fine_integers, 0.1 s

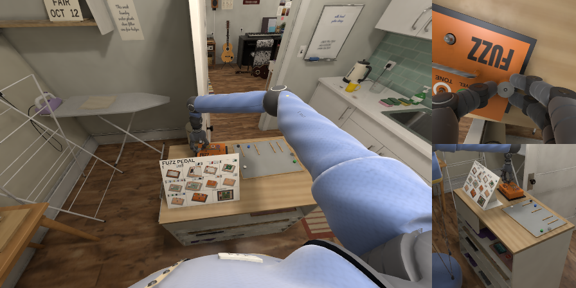R 840 15 81, 0 0 -100, -13 99 0, 16, tips 0 -21 175, 15 18 177, -15 18 177. Base. Camera 139 -15 868, 68 -9 -73, -13 -99 0
83954,1537,8107,-2083,31341,-9,1583,0,-2062,17519,1517,1762,17680,-1517,1780,17668,0,0,0

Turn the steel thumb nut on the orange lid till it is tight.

83979,1657,8078,-7229,30572,12,1917,0,-2192,17535,1517,2005,17702,-1517,2011,17687,1,1,0
